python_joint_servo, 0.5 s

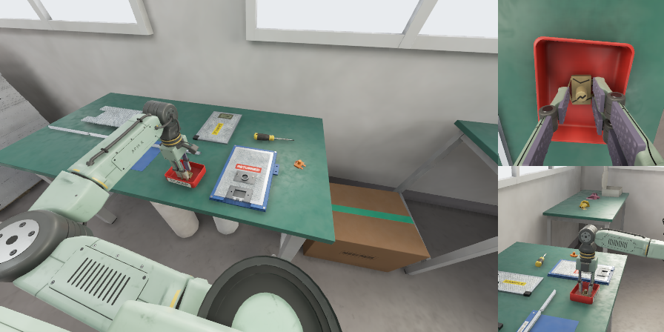R joints -93 94 84 97 -95 -95 -94, 603 367 36, 0 0 -100, -100 1 0, 29. Torso joints 561. Base. Head 13 47. Camera 234 18 530, 67 16 -73, 23 -97 0
arm.servo_j([-1.622, 1.641, 1.475, 1.694, -1.652, -1.657, -1.641])
arm.gripper.move(0.029)
torso.move(0.561)
base.move(0.000, 0.000, 0.000)
head.move(0.231, 0.818)

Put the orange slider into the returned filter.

arm.servo_j([-1.604, 1.691, 1.440, 1.691, -1.707, -1.686, -1.609])
arm.gripper.move(0.036)
